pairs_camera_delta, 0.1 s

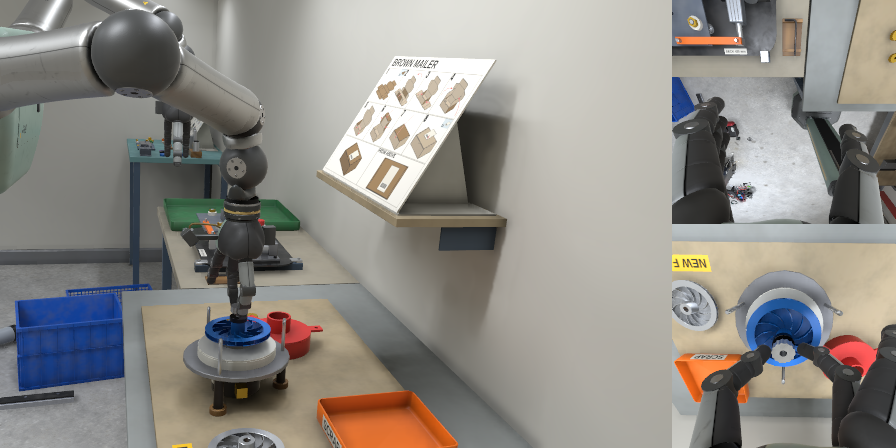R -164 133 1105, -7 97 23, -40 -24 89, 30, tips 0 -24 145, 23 102 129, 0 23 147, -23 102 129. L -394 -170 1634, -8 97 23, 24 24 -94, 126, tips 0 76 145, 23 -74 147, 0 -74 147, -23 -74 147. Base. Camera 572, 8 -97 -23

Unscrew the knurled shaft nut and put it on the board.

R: position x=+0 y=+0 z=+0 rotation rx=-1.9 ry=+28.3 rz=+6.4 grip=-1 thumb thumb_x=+0 thumb_y=+0 thumb_z=+0 index index_x=+0 index_y=+0 index_z=+0 middle middle_x=+0 middle_y=+0 middle_z=+0 ring ring_x=+0 ring_y=+0 ring_z=+0 | L: position x=+0 y=+0 z=+0 rotation rx=+0.0 ry=+0.0 rz=-0.1 | base forward=+0 left=+0 turn_left=+0.0
